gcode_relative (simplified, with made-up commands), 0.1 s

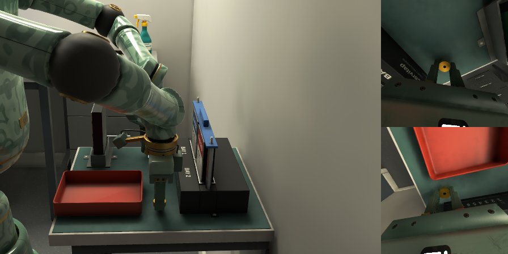R 452 -131 850, 0 0 -100, -1 100 0, 25. L 434 121 847, 0 1 -100, -70 71 1, 25. Base. Camera 417 -915 1356, 11 91 -39, 99 -10 5

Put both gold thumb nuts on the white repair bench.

T1 G91 G1 X-0.2 Y-0.1 Z-3.7 A0.0 B0.0 C0.0 S0.5
T2 G91 G1 X0.0 Y-0.3 Z-3.5 A0.0 B0.0 C0.0 S0.0
